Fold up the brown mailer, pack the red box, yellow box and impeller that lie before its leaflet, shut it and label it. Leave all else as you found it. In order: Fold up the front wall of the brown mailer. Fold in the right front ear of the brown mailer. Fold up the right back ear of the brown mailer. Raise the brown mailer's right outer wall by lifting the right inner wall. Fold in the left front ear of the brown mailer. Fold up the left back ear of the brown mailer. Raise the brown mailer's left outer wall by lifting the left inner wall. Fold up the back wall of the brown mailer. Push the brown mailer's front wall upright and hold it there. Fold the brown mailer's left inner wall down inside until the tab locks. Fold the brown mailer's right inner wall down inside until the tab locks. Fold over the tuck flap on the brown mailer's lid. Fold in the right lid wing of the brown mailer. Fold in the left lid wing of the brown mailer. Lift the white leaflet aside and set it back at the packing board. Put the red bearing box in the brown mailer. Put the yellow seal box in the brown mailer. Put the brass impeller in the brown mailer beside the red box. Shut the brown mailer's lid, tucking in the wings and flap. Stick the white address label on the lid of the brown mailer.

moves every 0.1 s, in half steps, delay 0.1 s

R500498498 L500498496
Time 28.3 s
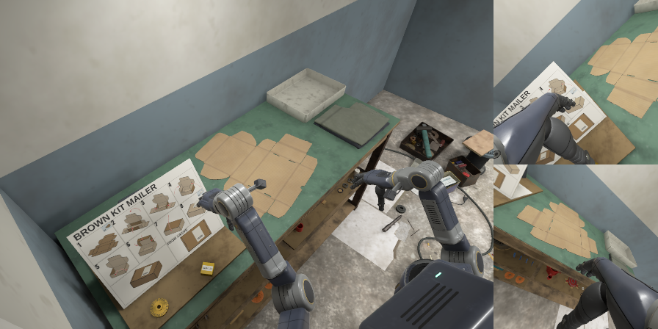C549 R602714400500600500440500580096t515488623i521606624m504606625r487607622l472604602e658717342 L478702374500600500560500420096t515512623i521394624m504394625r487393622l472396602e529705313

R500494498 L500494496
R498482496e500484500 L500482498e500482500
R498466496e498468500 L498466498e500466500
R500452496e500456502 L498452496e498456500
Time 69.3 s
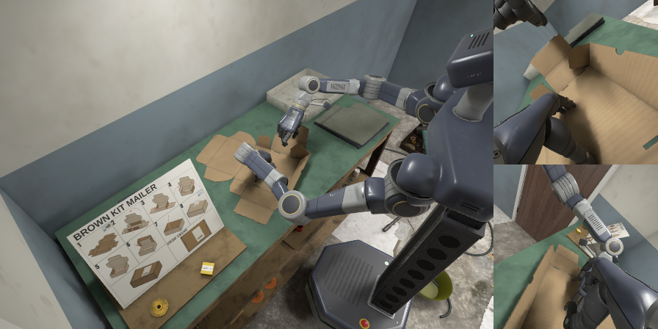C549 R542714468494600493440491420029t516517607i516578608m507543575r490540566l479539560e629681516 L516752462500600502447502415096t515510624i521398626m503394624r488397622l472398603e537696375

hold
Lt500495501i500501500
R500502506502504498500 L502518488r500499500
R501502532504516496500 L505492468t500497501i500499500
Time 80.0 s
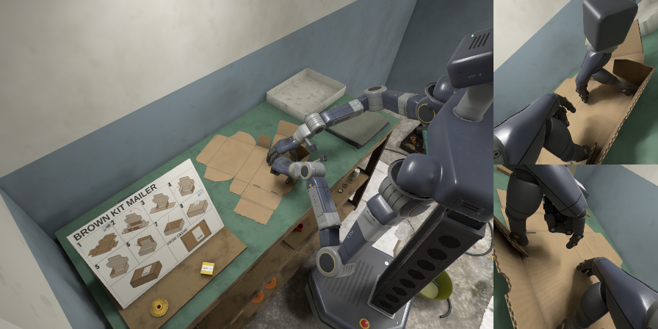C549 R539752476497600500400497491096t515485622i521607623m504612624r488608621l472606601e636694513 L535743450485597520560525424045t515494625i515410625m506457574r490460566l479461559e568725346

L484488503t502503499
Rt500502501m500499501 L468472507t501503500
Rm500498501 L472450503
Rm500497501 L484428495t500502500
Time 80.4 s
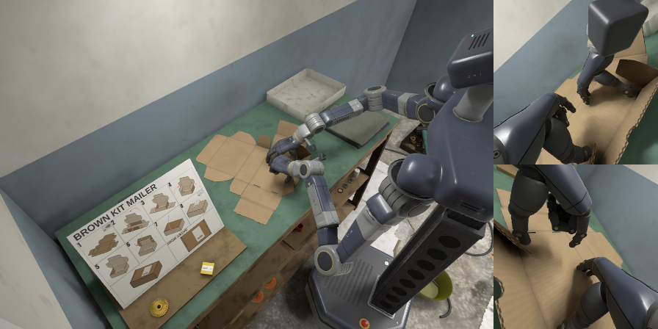C549 R538752476498600500400498491096t515485622i521607623m504613624r488608621l472606601e636693513 L530739451485597519560524424048t516496624i515410625m506457574r490460566l479461559e562722348

Rt500503501m500496501 L492418490t499500500e452466508
L494422488e452464506
Rm500495501 L496452492e472476505
Rm500494502
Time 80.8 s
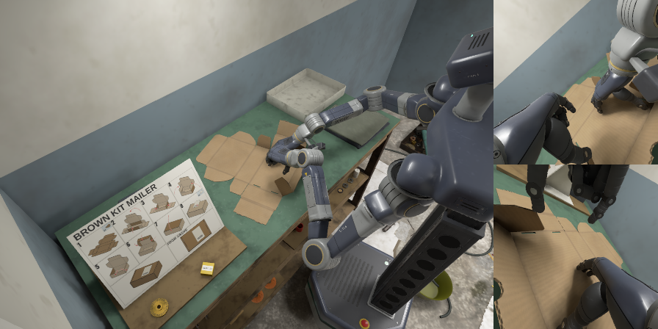C549 R538753476498600500400498491096t515485622i521607623m504613623r488608621l472606601e635693513 L529723449485597520560525424048t515497624i515410625m506457574r490460566l479461559e553716349

Rm500493502
Rm500492502
Rt501504500m500491502
hold
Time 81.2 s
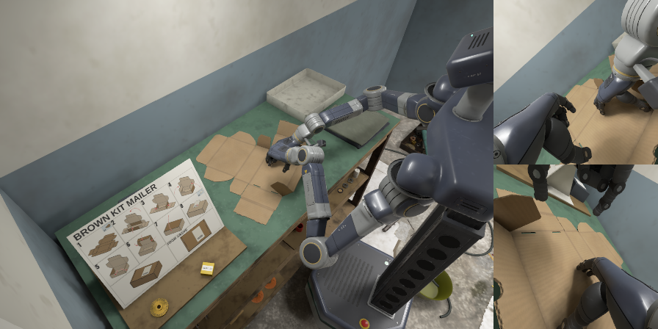C549 R538753476498600500400498491096t515485622i521607623m504613623r488608621l472606601e635693513 L529722449485597519560524424048t515497624i515410625m506457574r490460566l479461559e553716349

Rm501490503 L500500500
Rt500504501m500494502 L498500500
Rt500508502i500497501m500494501
Rt500514504i500493502m500493501
Rt500518504i500491502m500492501
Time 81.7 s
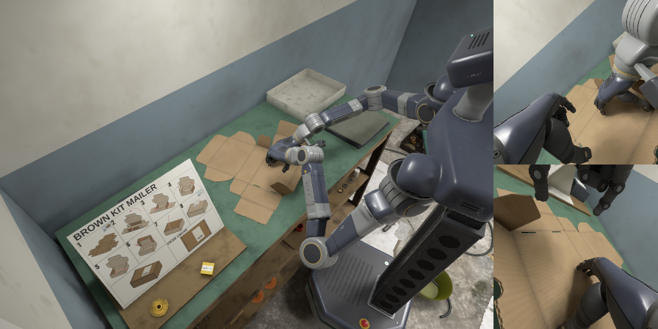C549 R539753476498600500400498491096t515485621i521607623m504613622r488608621l472606601e635693513 L528722449485597520560525424048t515497624i515410625m506457574r490460566l479461559e553716349

Ri500493502
L478506497498504498500t500496497i499506490
Rt500515504i500496502m500492503 L438514488494510498500t501490489i500511482
Rt500509503i500498501m500494503 L409520481492516496500t501488483i501510483
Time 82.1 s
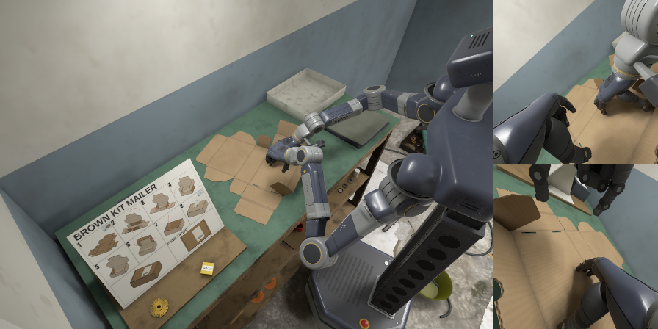C549 R539752476499600500400499491096t515489622i521604624m504611622r488608621l472606601e635693513 L525723448486597519558523422043t515494623i515416621m506457574r490460566l479461559e552714347

Rt500506502i500499500m500495502 L399522478492518496500t500492487i500502493
Rt500503501i500501500 L399522478492518496500t499497492i500501498
Rt500502500i500502499m500497501 L401522478492516496500t499501501i500501499
Rt500501500i500503499 L403520478492516496500t500497501i501506498m500500498r500500498l500500499
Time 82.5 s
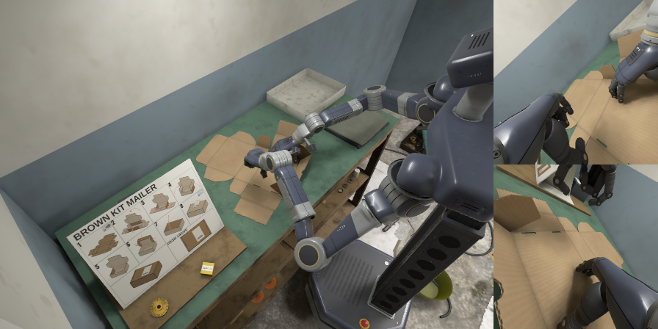C549 R538752476499600500400499491096t515488623i521604625m504610623r488608621l472606601e635693513 L503728443492599513548516414030t516484608i516422608m506457574r490460566l479461559e545705345

Rt500501500 L405520478492518496500t500499499i500501500m501500500r501500500l501500500
Rt501500500m500498501 L417528483494516498500t501494497i501503499m500500499r500500499l500500499
L436540488496512498500t500501498i499497500m500500502r500500501l500500501
L462554493i500498500l500500501e493496520
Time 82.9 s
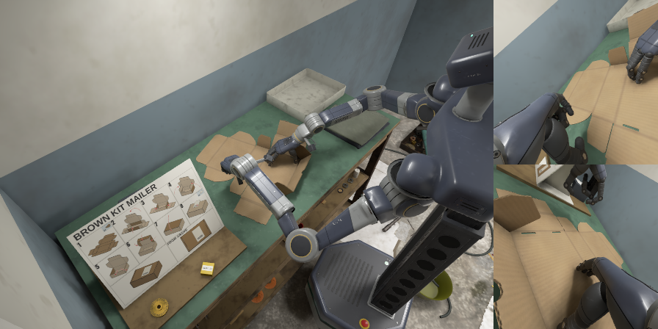C549 R538752476498600500400498491096t515487622i521606624m504609623r488608621l472606601e635693513 L484734439496600509538510408025t516481607i517425607m506457573r490460565l479461559e539699350

L486566497498502500500r500500501
Rt500500501i500501499 L500576500t500501500
L504578502
Rt500503501i500499500 L502564502
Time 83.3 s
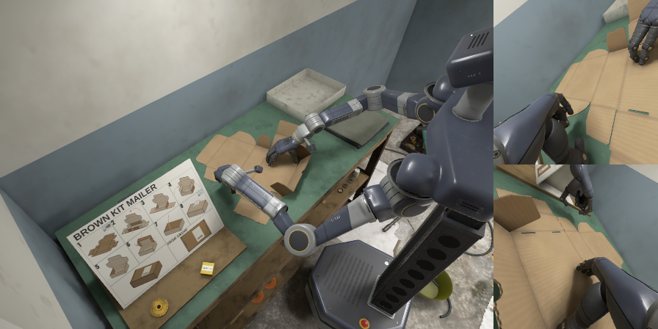C549 R538752476498600500400498491096t515487622i521606623m504609623r488608621l472606601e635693513 L480749439498600508536508407029t516483607i516423607m506457575r490460566l479461560e541703353

Rt500502501i500500501 L502540504
Rt500504501i500499501m500498502 L506520508
Rt500508502i500497501m500496502 L509506514
Rt500506502i500497501m500496502 L511506520
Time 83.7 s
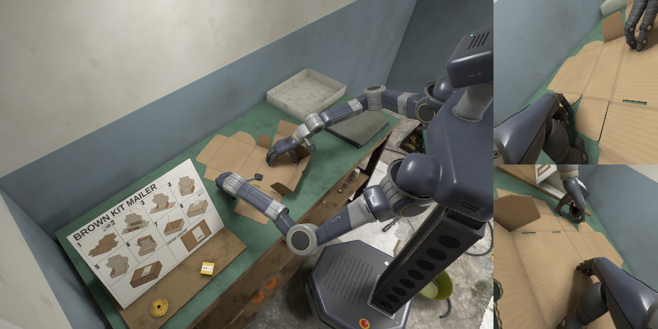C549 R538752476498600500400498491096t515488623i521606624m504610623r488608621l472606601e635693513 L481756439497600508536509407028t515483607i516423607m506457575r490460566l479461560e542705355

Rt501503501i500499500m501497501 L509506518
Ri500501500 L509502514t502500500
Rt501501500 L508494512t504499500
Rt501501500i500502499 L507482514
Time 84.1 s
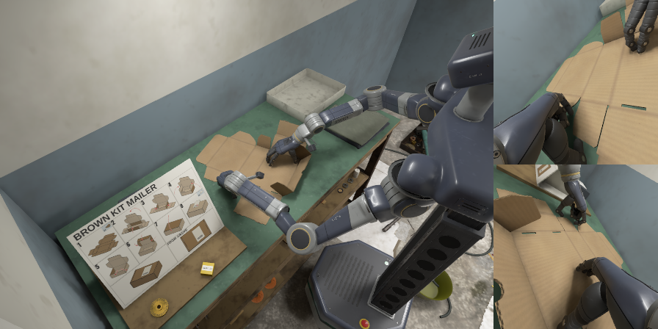C549 R538752475498600500400498491096t514488623i521605624m503609623r488608621l472606601e635693513 L482756441497600507536508407030t513485607i516423607m506457575r490460566l479461560e542705356

Rt501501500 L509468516502500500500t506498499e490488496
Rt500501500m501499501 L513458519
Rt500504501i501500500 L517456525t507497498
Rt500508502i500497501m501497502 L521458535t507497498
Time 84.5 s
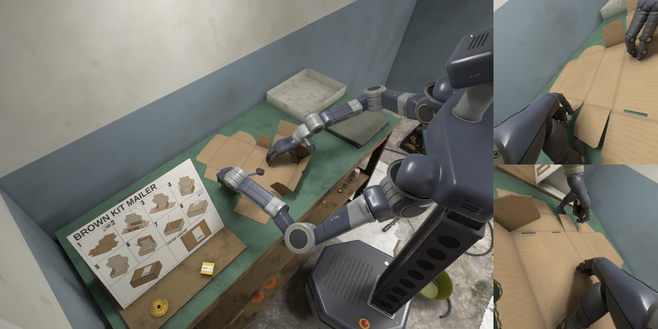C549 R538752476498600500400498491096t515486622i521606623m503609623r488608621l472606601e635693513 L482749443497600508536509407030t513485607i516423607m506457575r490460566l479461560e540702354

Rt501511503i500496502m501496502 L524460545t508497498
Rt501511503 L530470553
Rt501508503m501496502 L534486559
Rt501505502i500499500 L534506561t506500499
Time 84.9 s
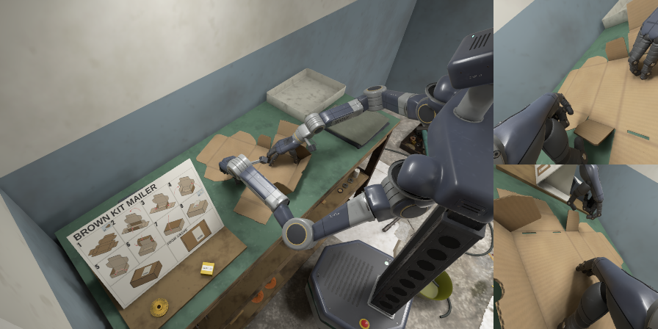C549 R539752476499600500400499491096t514488623i521604625m503610623r488608621l472606601e635693513 L486740450497600509536509407026t517481606i516423607m506457575r490460566l479461560e538699359

Rt501503500i500501499m501496501 L532524559t504502500e499500534
Rt500501500m501497501 L528538553t502503501
Rt500501500i500503499 L526538549t501504501
Rt500501500i500504498 L524532543t500504501
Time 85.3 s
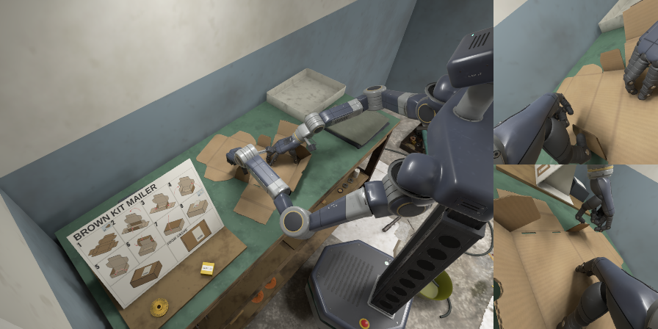C549 R538752476498600500400498491096t515487622i521602625m504609623r488608621l472606601e635693513 L492744463498600508536508407026t522481606i516423607m506457575r490460566l479461560e538699367

Rt500501500m500499501 L521534535t500504501
L515534527t499503500
L511532518t498502500
Rt500499500i500505498 L506524510t497501500
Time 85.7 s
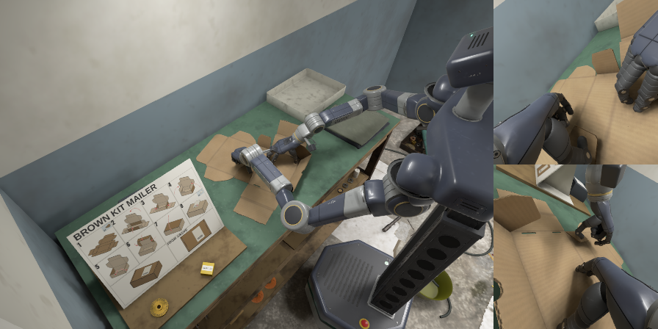C549 R538752476498600500400498491096t515487622i521603625m503609623r488608621l472606601e635693513 L496751470497600508536509407030t521485607i516423607m506457575r490460566l479461560e540701372

Lt496501500
L500492498t495500499
L498468496t495500499
L500446490t496500499e485482483
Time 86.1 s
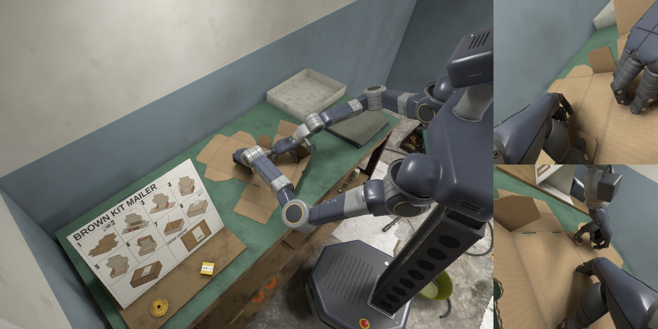C549 R538752476498600500400498491096t515487622i521603625m503609623r488608621l472606601e635693513 L497752470497600508536509407030t516485607i516423607m506457575r490460566l479461560e540701371

L511436482e485482473
L523432475t501500500e489486466
L533430467t502499500
L529444471
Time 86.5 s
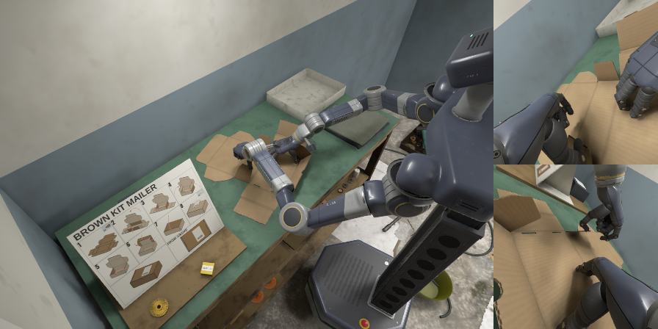C549 R538752476498600500400498491096t515487622i521603625m503609623r488608621l472606601e635693513 L500738466497600509536509407029t514484607i516423607m506457575r490460566l479461560e537698364

L515474487
Lt501500500
L500502502
hold
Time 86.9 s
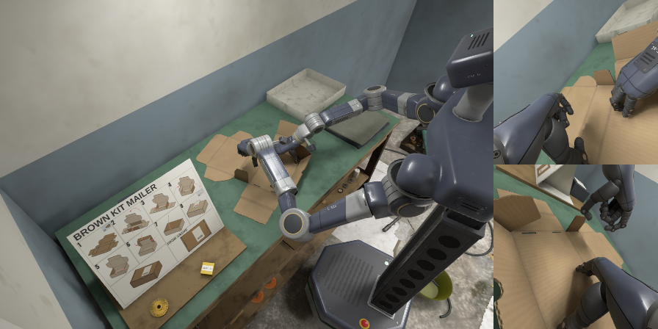C549 R538752476498600500400498491096t515487622i521603625m503609623r488608621l472606601e635693513 L503732463497600508536509407028t516483607i516423607m506457575r490460566l479461560e537698362

hold
hold
L504504454500514500500
L507508410500528500500
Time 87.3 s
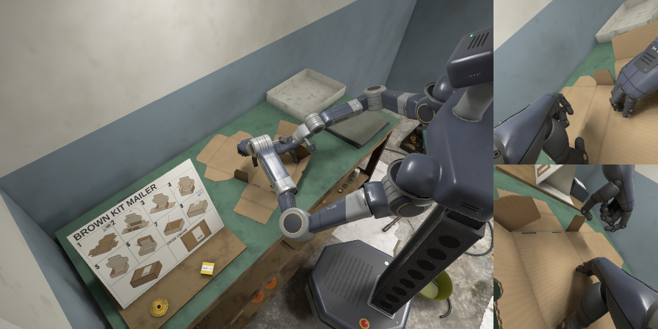C549 R538752476498600500400498491096t515487622i521603625m503609623r488608621l472606601e635693513 L503732463497600508535509407029t516483607i516423607m506457575r490460566l479461560e538699359

L510510392500532500500
L510512392500534500500e529516423
L510512392500534500500e529512429
L510512392500534498500e530512437
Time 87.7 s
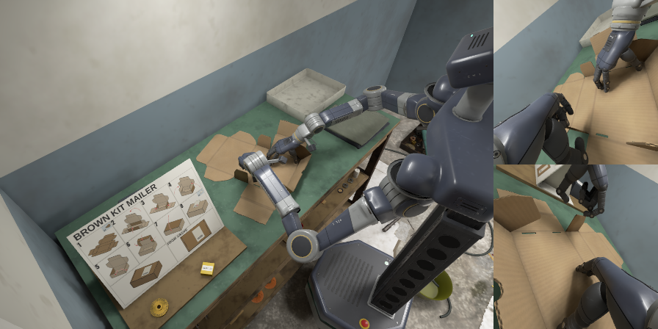C549 R538752476498600500400498491096t515487622i521603625m503609623r488608621l472606601e635693513 L504735439498600509512509401029t516484607i516423607m506457575r490460566l479461560e544703342

L510512394500534498500e532510445
L510510394500534500500e530504451
L510512396498532500500
L510518404498530498500
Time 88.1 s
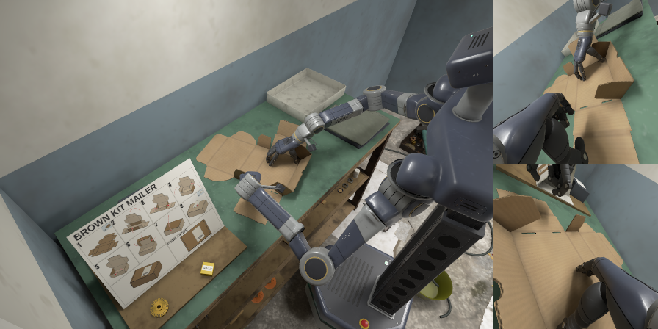C549 R538752476498600500400498491096t515487622i521603625m503609623r488608621l472606601e635693513 L506737416500600509487509401029t516484607i516423607m506457575r490460566l479461560e551705331

L506536434500522498500
L503558466500512500500
L504572488
L504572498e512518508
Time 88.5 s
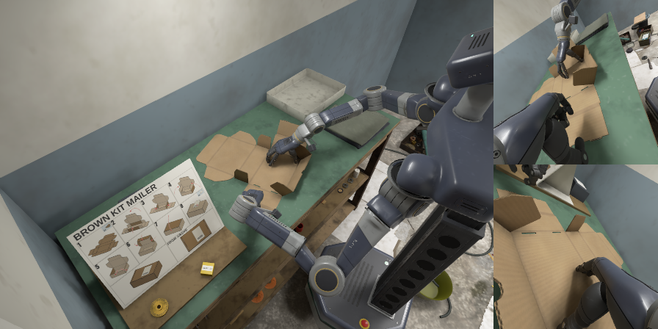C549 R538752476498600500400498491096t515487622i521603625m503609623r488608621l472606601e635693513 L508747404502600509474510404029t516484607i516423607m506457575r490460566l479461560e556709329

L502554504
L502530506
L508514512
L511508518
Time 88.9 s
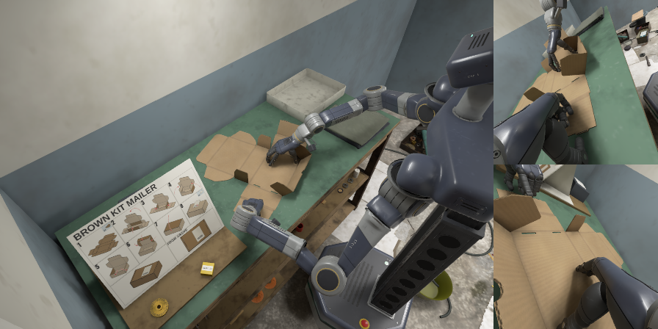C549 R538752476498600500400498491096t515487622i521604625m503609623r488608621l472606601e635693513 L508756405502600509474509404029t516484607i516423607m506457575r490460566l479461560e557711330

L511508518
L507506514500500498500
L508498512
L508488510
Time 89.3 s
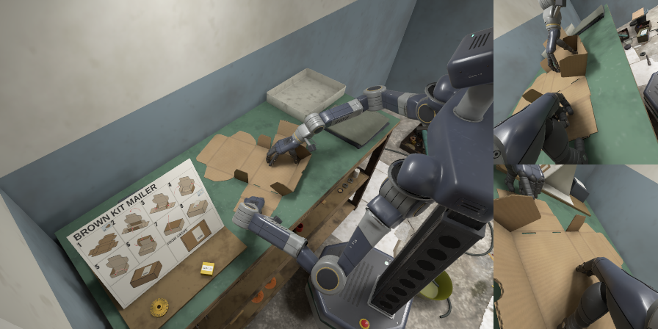C549 R538752476498600500400498491096t514487622i521604625m503609623r488608621l472606601e635693513 L509756407502600508474508404030t515485607i516423607m506457575r490460566l479461560e557711331

L508476510
L507466514t501497498
L511462518
L515460523t501496498
